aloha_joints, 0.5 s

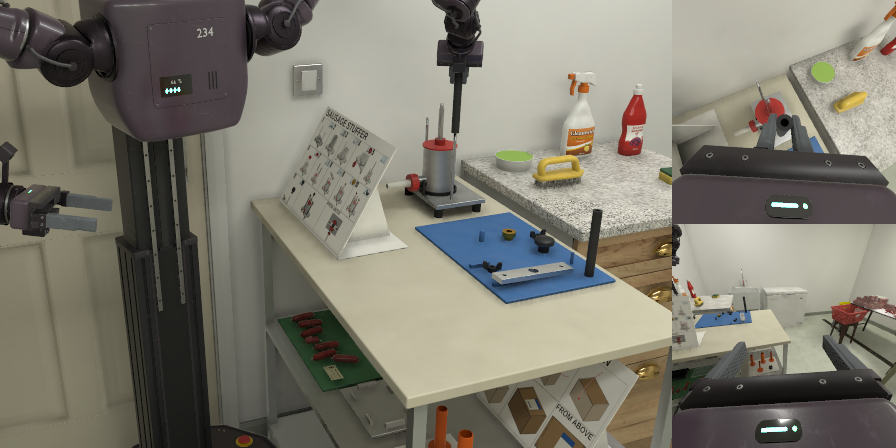R joints -14 118 -63 124 63 41 -113, 340 -282 336, 54 83 -14, 84 -53 12, 110. L joints 19 129 -62 89 -70 2 23, 81 777 374, -45 45 -78, 71 71 0, 20. Torso joints 908. Base. Camera 1532 -673 821, -74 54 -39, 59 81 0
[0.325, 2.260, -1.084, 1.551, -1.221, 0.041, 0.393, 0.18, -0.245, 2.062, -1.093, 2.168, 1.100, 0.712, -1.965, 1.00, 0.908, 0.000, 0.000, 0.000]

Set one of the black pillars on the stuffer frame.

[0.310, 2.093, -1.180, 1.524, -1.111, -0.064, 0.486, 0.10, -0.245, 2.062, -1.093, 2.168, 1.100, 0.712, -1.965, 1.00, 0.908, 0.000, 0.000, 0.000]
